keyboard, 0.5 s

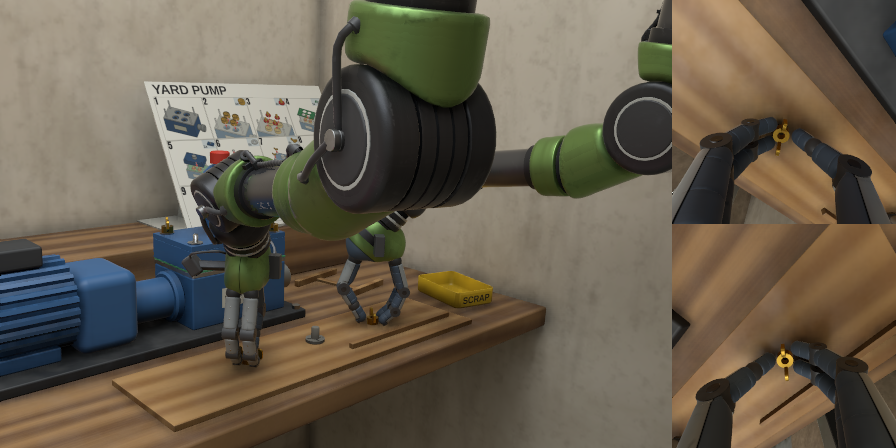R 67 351 1006, -1 100 0, 100 1 7, 17, tips 0 -18 146, 12 16 147, -12 17 146. L -105 351 844, 0 100 0, 14 0 99, 16, tips 0 17 145, 12 -16 146, -12 -17 147. Base. Camera 375, 1 21 98, 100 -3 0

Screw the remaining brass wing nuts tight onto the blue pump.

R> x17 thumb 0 2 0 index 0 -4 0 middle 0 -1 0 L> x16 thumb 0 -3 0 index 0 2 0 middle 0 3 0
